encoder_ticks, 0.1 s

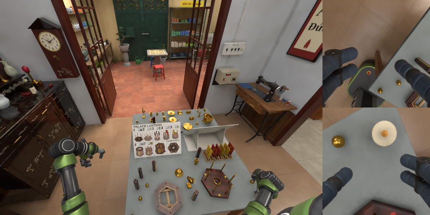R joints 57 14 69 22 -47 130, 387 -674 915, -6 -17 -98, -94 35 0, 59, tips 0 -39 146, 12 38 147, -12 38 147. L joints 21 13 112 39 -105 113, 547 330 1156, 15 9 -99, 50 -87 0, 46, tips 0 32 146, 12 -31 147, -12 -31 147. Torso joints 822. Base. Head -6 38. Camera 120 -10 1841, 78 -9 -61, -11 -99 0
2700,2211,2837,2300,1510,3526,59,0,-39,146,12,38,147,-12,38,147,2286,2200,3327,2496,858,3334,46,0,32,146,12,-31,147,-12,-31,147,822,0,0,2048,1976,2478

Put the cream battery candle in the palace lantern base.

2749,2236,2798,2339,1502,3458,60,0,-39,146,12,38,147,-12,38,147,2286,2200,3326,2496,858,3334,46,0,32,146,12,-31,147,-12,-31,147,822,0,0,2048,1976,2478
